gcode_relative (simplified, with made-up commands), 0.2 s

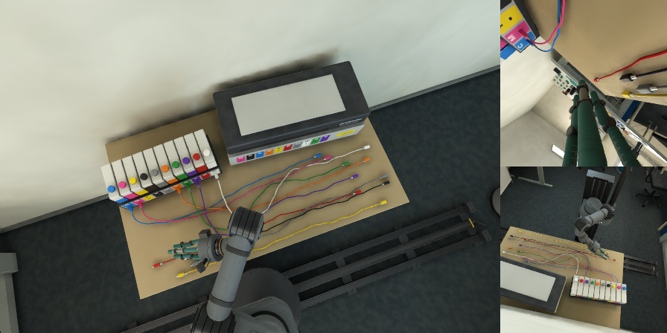R 410 239 81, 22 87 -43, -10 -42 -90, 27. Base. Camera 316 -45 1303, 26 -8 -96, -32 -95 -1

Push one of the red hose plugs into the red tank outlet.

G91 G1 X-13.6 Y15.6 Z-11.0 A0.1 B-0.1 C7.0 S27.5
